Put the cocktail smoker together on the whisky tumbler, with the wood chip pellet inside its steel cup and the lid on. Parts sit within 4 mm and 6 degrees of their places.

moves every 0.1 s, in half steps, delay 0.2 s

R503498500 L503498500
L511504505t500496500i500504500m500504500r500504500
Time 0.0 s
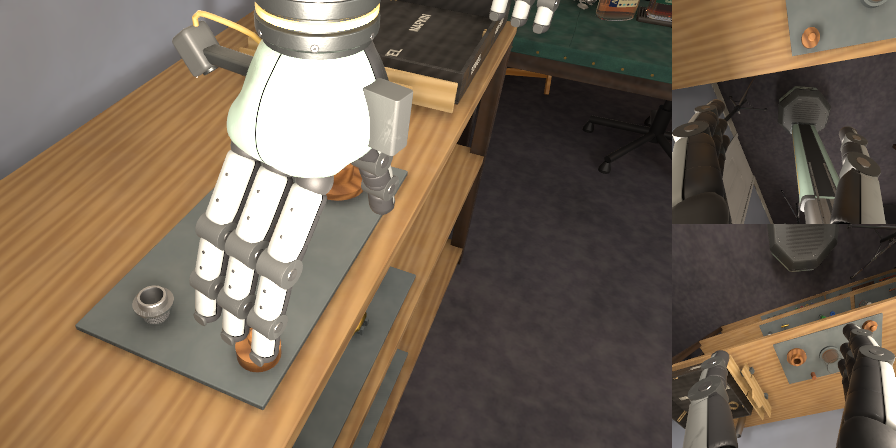C541 R557553404500600499439499421126t500425645i523574647m500574647r477574647e623458432 L498565319499600501561500579126t500576645i523426647m500426647r477426647e489468250

L525514513t500493500i500507500m500507500r500507500
L545526527t500490500i500510500m500510500r500510500
L564540541499500502500t500489500i500511500m500511500r500511500
R503500500 L577548547t500490500i500511500m500511500r500511500
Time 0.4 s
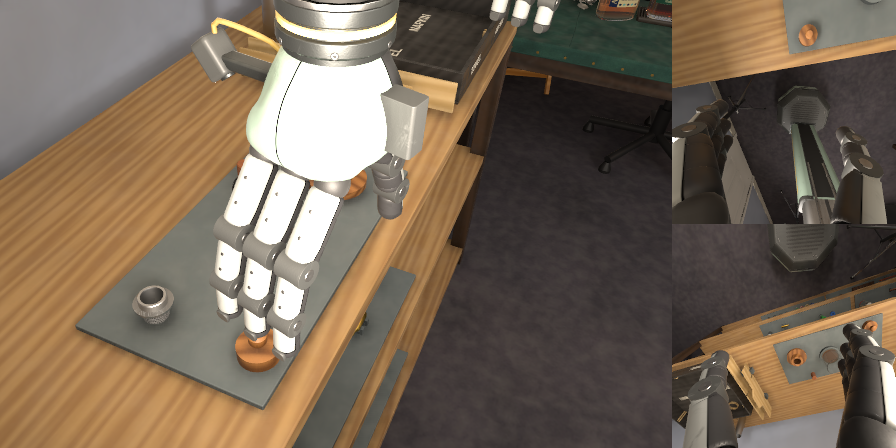C541 R557553404500600499439499421126t500425645i523574647m500574647r477574647e623458432 L501568321499600501561500579122t500571645i523431647m500431647r477431647e488468253

L583552552499500502500t500492500i500511500m500511500r500511500e499516612
L582550551t500494500i500511500m500511500r500511500e506520615
L583550549500500500500t500494500i500511500m500511500r500511500e514530615
L581550548500500500500t500494500i500504500m500504500r500504500e520536613
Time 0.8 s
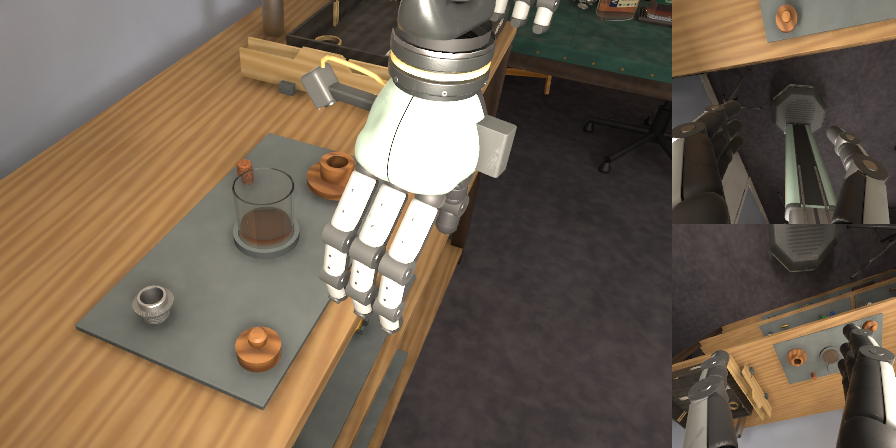C541 R557554405500600499439499421126t500425645i523574647m500574647r477574647e623458432 L518579332498600499561502579098t500560646i523445647m500445647r477445647e487471274

L581550548t500492499i500504500m500504500r500504500
L578550548500500500500t500491499
L578550548499500502500t500499500i500503500m500503500r500503500
L567540540t500491501i500508500m500508500r500508500
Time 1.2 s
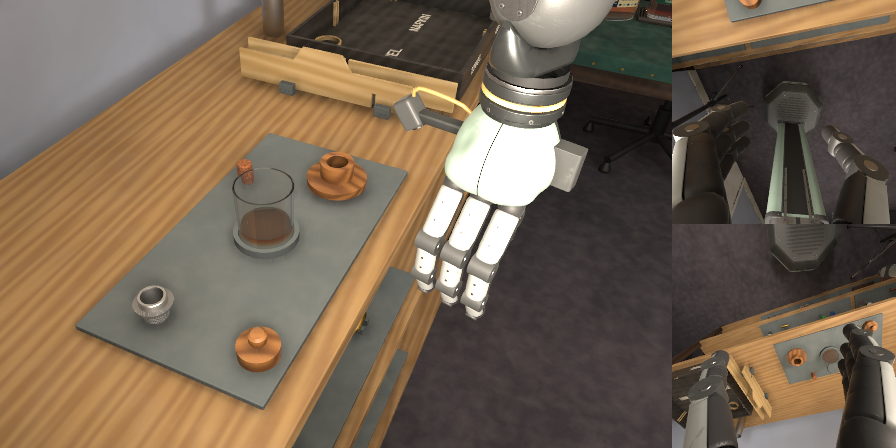C541 R557553405500600499439499421126t500425645i523574647m500574647r477574647e623458432 L533589342498600498561502579085t500555646i523452647m500452647r477452647e491478299

L549528528500500500500t500500499i500501500m500501500r500501500
L527516514t500499500
Lt500500499
Lt500499500
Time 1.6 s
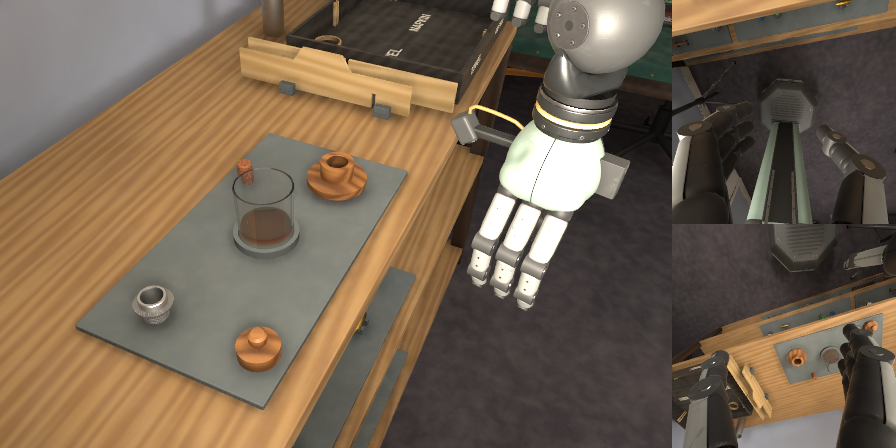C541 R557554405500600499439499421126t500425645i523574647m500574647r477574647e623458432 L548599352498600497561504579074t500548645i523457647m500457647r477457647e499487317

hold
hold
hold
hold
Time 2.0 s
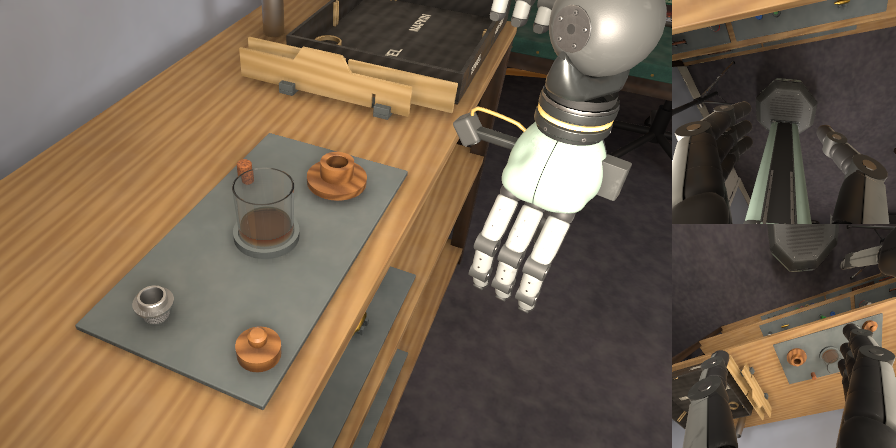C541 R557553405500600499439499421126t500425645i523574647m500574647r477574647e623458432 L548599352498600497561503579076t500548645i523455647m500455647r477455647e500488318

L502498497
L502498494
hold
hold
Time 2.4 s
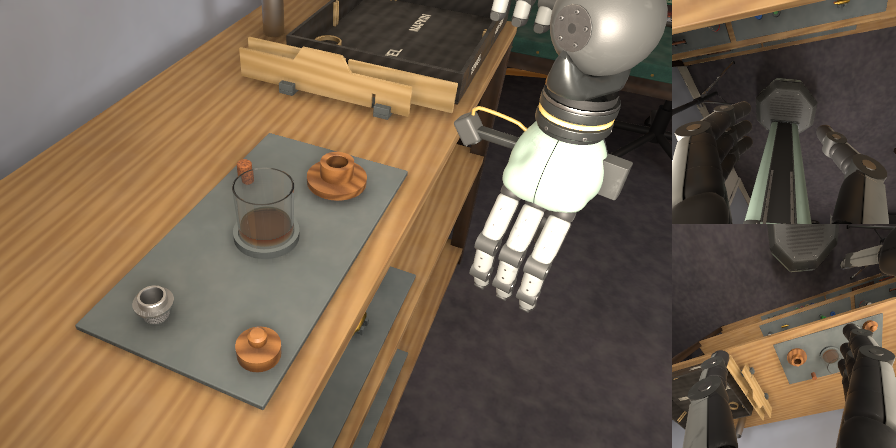C541 R557554405500600499439499421126t500425645i523574647m500574647r477574647e623458432 L548599352498600497561503579076t500548645i523455647m500455647r477455647e500487318

hold
B501499500
B506495497
B516487493
B526478488
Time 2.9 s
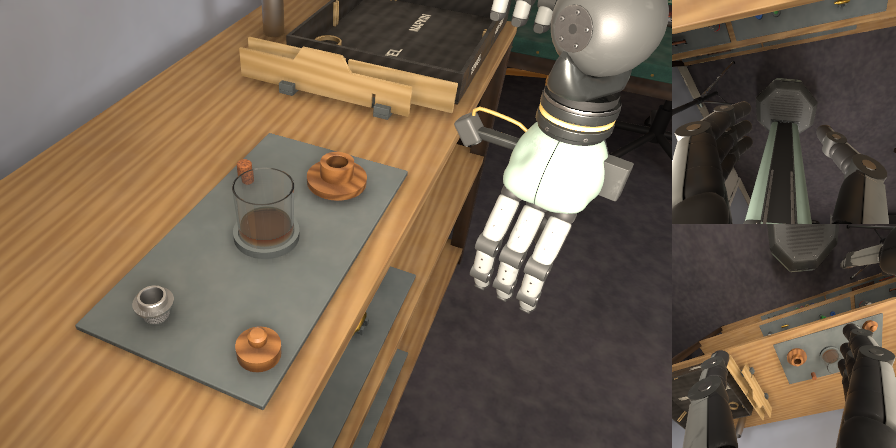C541 R557553405500600499439499421126t500425645i523574647m500574647r477574647e623458432 L548599352498600497561503579076t500548645i523455647m500455647r477455647e500487318

B535470484
B541465481
B545461479
B545460479
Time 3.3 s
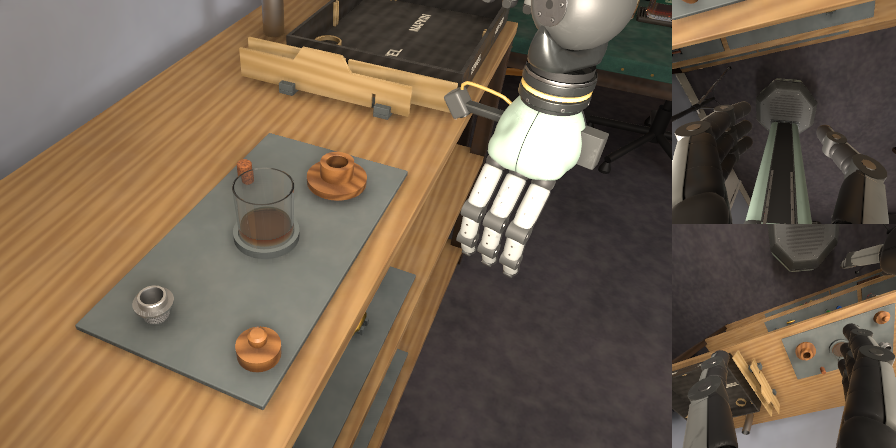C541 R558553419500600499436500423126t500425645i523574647m500574647r477574647e624458445 L547599367498600498564503577076t500548645i523455647m500455647r477455647e498488335

L505496493 B544461480
B540466482
B534471484
B525479489
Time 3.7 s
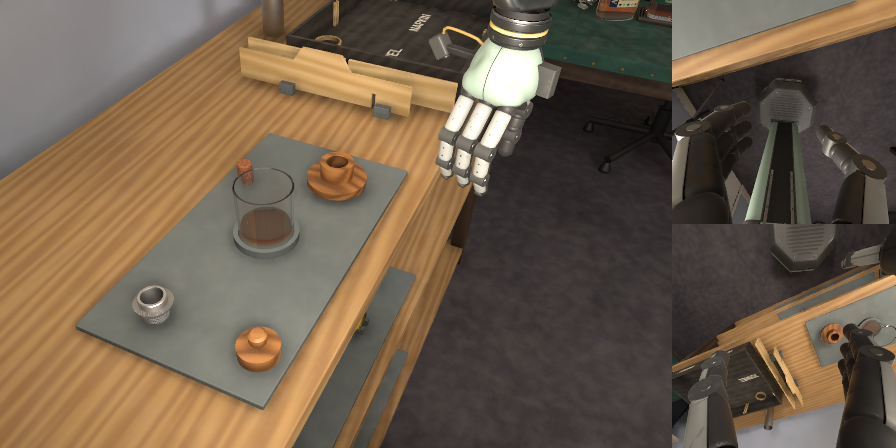C541 R561554450500600499431499427126t500425645i523574647m500574647r477574647e629458470 L547599399498600497568504573076t500548645i523455647m500455647r477455647e495487369

B515487493
hold
hold
hold
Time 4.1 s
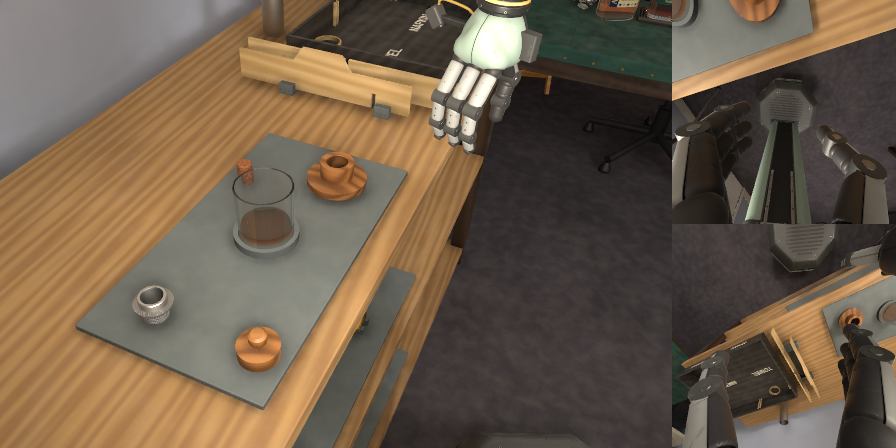C541 R564554468500600498429499430126t500425645i523574647m500574647r477574647e632458485 L548599417497600497571504570076t500548645i523455647m500455647r477455647e495487388

hold
hold
hold
hold
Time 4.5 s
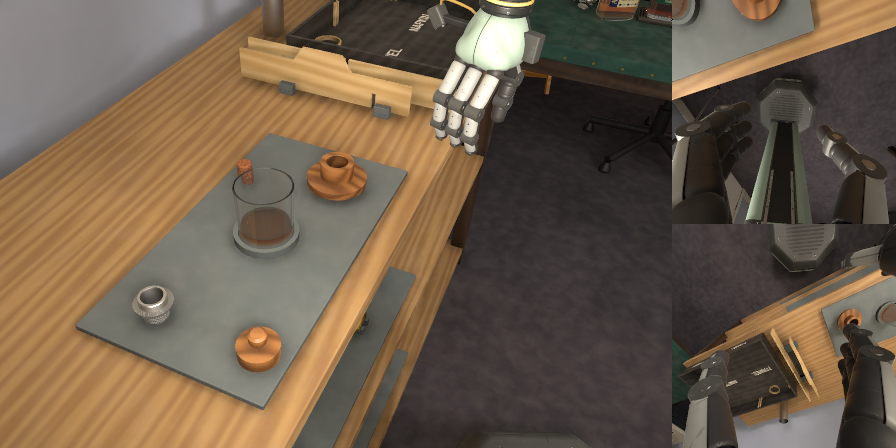C541 R564553465500600499429500430126t500425645i523574647m500574647r477574647e632458484 L548598414497600498571503570076t500548645i523455647m500455647r477455647e495487388

hold
hold
hold
L485500504
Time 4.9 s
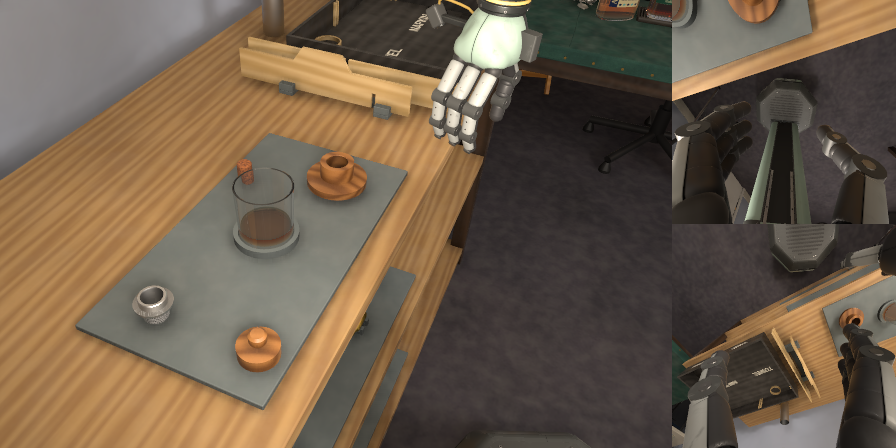C541 R564554467500600499429499430126t500425645i523574647m500574647r477574647e632458485 L548599416498600497571504570076t500548645i523455647m500455647r477455647e495487388

L465506514
L442516523
L424528527
L415538530
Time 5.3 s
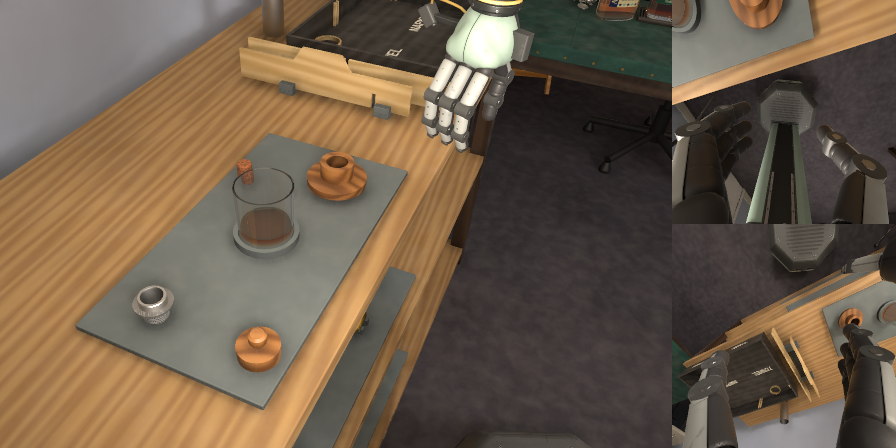C541 R564553466500600499429499430126t500425645i523574647m500574647r477574647e632458485 L546599417497600498571504570076t500548645i523455647m500455647r477455647e494488387

L414544532
L419546531
L419548531
L419546531
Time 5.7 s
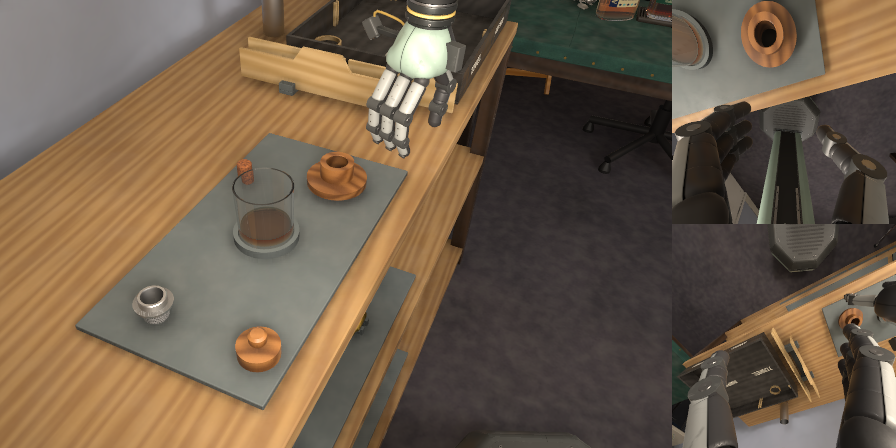C541 R564554466500600499429499430126t500425645i523574647m500574647r477574647e632458485 L527607424498600497571504570076t500548645i523455647m500455647r477455647e489492382

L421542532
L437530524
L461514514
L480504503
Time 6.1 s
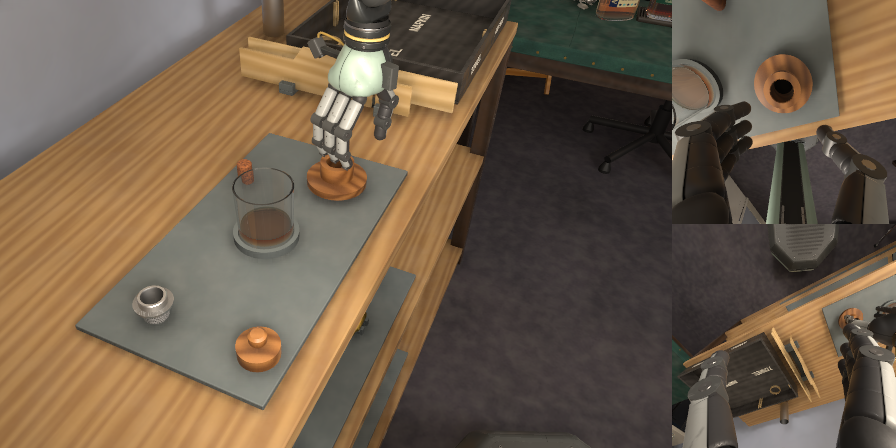C541 R564554467500600499429499430126t500425645i523574647m500574647r477574647e633458485 L508618432498600497571504570076t500548645i523454647m500455647r477455647e487499381

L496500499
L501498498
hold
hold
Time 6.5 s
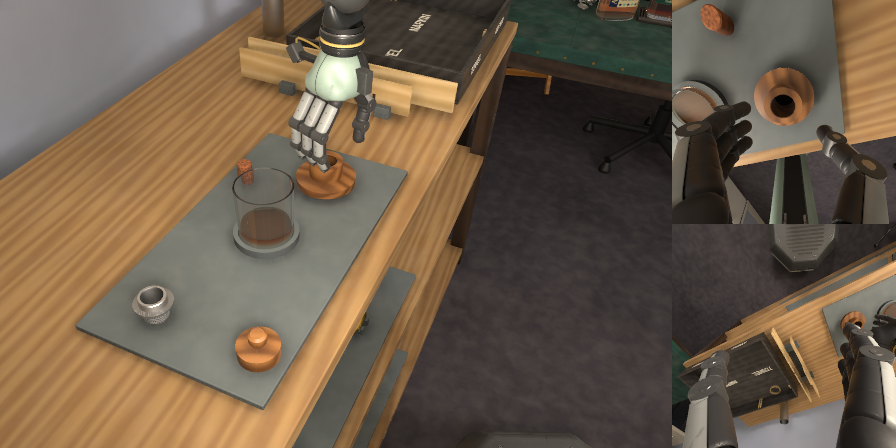C541 R564554466500600499429499430126t500425645i523574647m500574647r477574647e633458485 L503620434497600497571504570076t500548645i523454647m500455647r477455647e487500381

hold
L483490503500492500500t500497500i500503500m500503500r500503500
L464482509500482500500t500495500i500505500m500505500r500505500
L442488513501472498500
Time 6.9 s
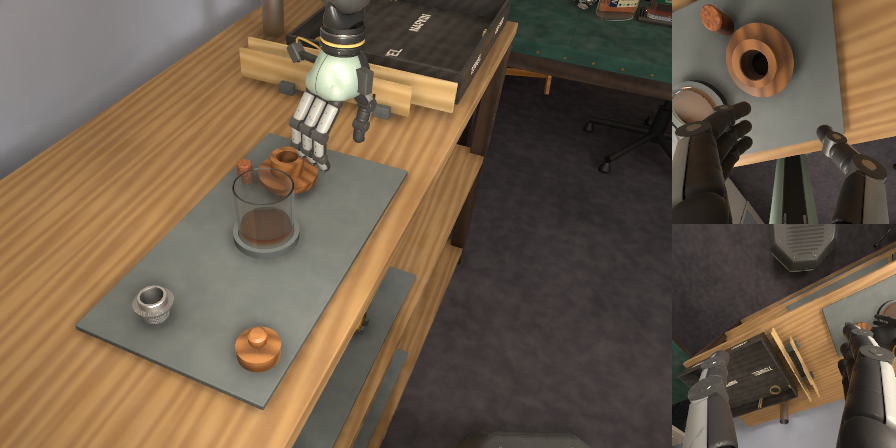C541 R564554466500600499429499430126t500425645i523574647m500574647r477574647e633458485 L503620434497600498571504570076t500548645i523454647m500455647r477455647e487500381

L428502515500466500500t500496500i500504500m500504500r500504500
L435528512500464500500t500498500i500501500m500501500r500501500
L453548511500468500500t500492499i500504499m500504499r500504499
L475552504500480500500t500498500i500501500m500501500r500501500
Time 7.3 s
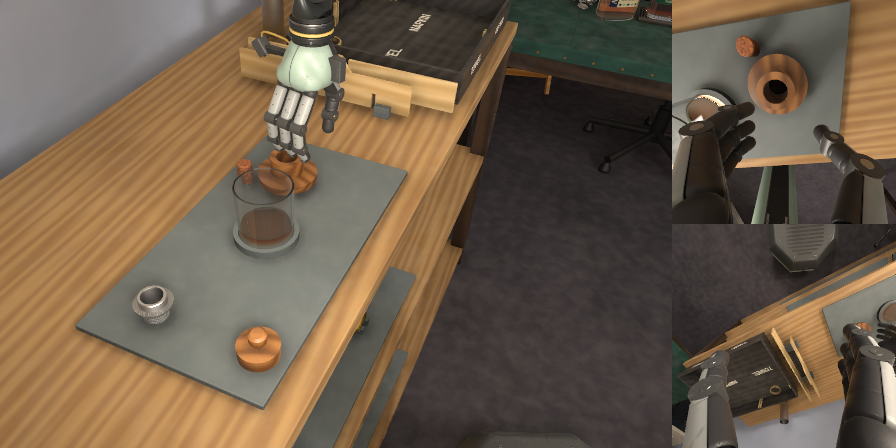C541 R564553466500600499429499430126t500425645i523574647m500574647r477574647e633458485 L493618437498600497559503581068t500544645i523459647m500459647r477459647e486501379

L493542500t500495500i500503500m500503500r500503500
L502522497t500501500i500499500m500499500r500499500
L502506497
Li500499500m500499500r500499500
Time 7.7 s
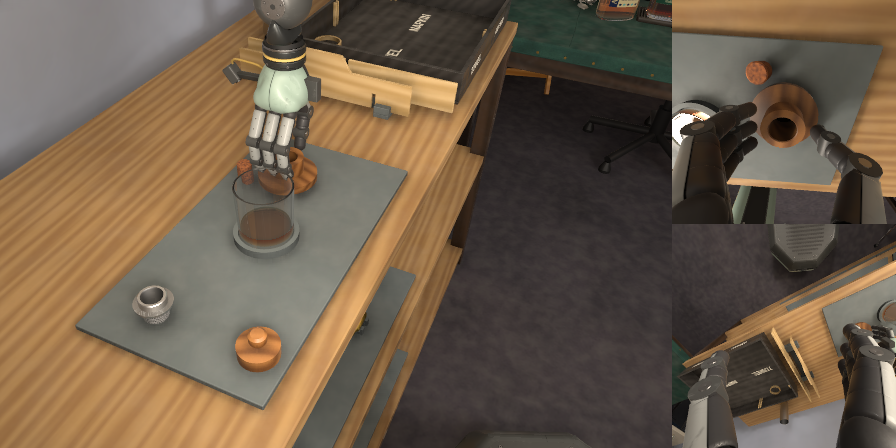C541 R564554467500600499429499430126t500425645i523574647m500574647r477574647e633458485 L484629439500600496542503590061t500540645i523461647m500461647r477461647e488511381

hold
Lt500498500i500502500m500502500r500502500
L498498499t500495500i500505500m500505500r500505500
L497498498e501510498
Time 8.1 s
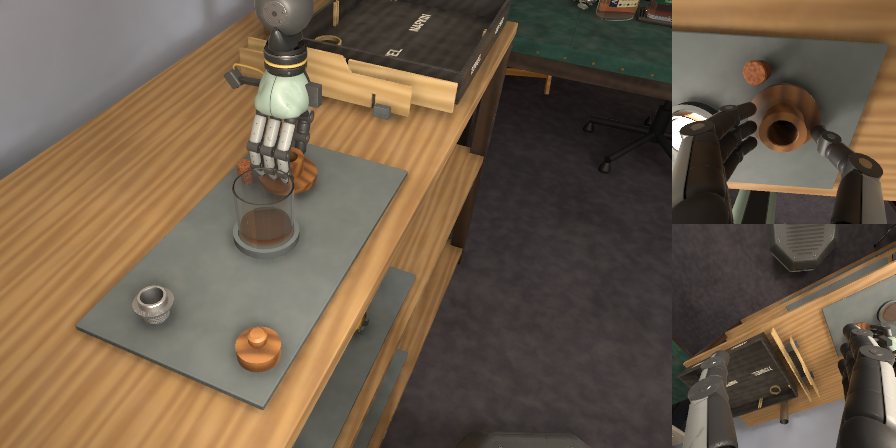C541 R564553466500600499429499430126t500425645i523574647m500574647r477574647e633458485 L484630439499600497543503590062t500541645i523460647m500461647r477461647e489511382

Lt500495500i500505500m500505500r500505500e501512496
Lt500495500i500505500m500505500r500505500
Lt500495500i500505500m500505500r500505500
L502498497t500498500i500501500m500501500r500501500
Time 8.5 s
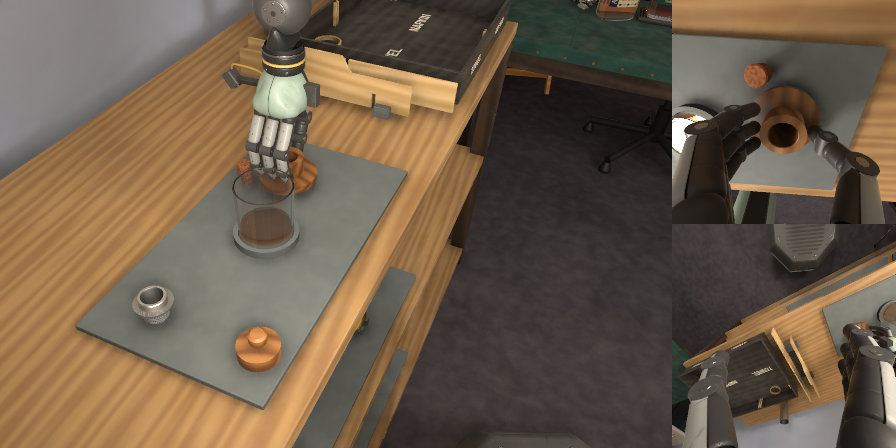C541 R564553466500600499429499430126t500425645i523574647m500574647r477574647e633458485 L484630439499600497543503590053t500536645i523465647m500466647r477466647e488512381

Lt500494499i500502500m500503500r500502500
Lt500488497i500505499m500506499r500505499
Lt500485496i500507498m500508498r500507498
Lt500488497i500505499m500509498r500505499
